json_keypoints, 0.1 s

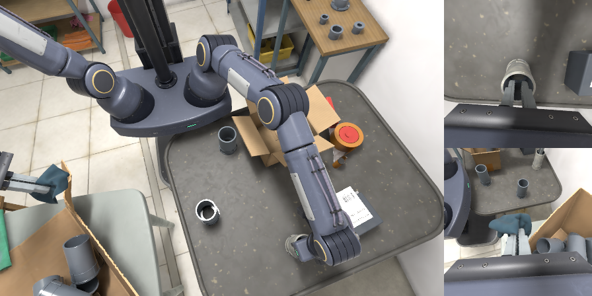R 401 -292 356, 14 60 -79, 99 -6 13, 3. L 667 325 119, 0 0 -100, -11 99 0, 13. Base. Camera 630 118 867, -40 4 -91, 22 97 -5
{"right": {"points": [384.6, -364.5, 450.2, 389.9, -291.4, 354.5, 412.7, -292.8, 357.4]}, "left": {"points": [667.3, 325.3, 239.2, 665.3, 341.3, 119.1, 668.8, 308.7, 119.2]}, "base": [0.0, 0.0, 0.000]}

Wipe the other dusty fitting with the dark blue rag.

{"right": {"points": [384.5, -364.4, 450.2, 391.4, -291.4, 354.7, 411.2, -292.7, 357.3]}, "left": {"points": [667.1, 325.7, 223.7, 665.4, 341.7, 103.6, 668.9, 309.1, 103.7]}}
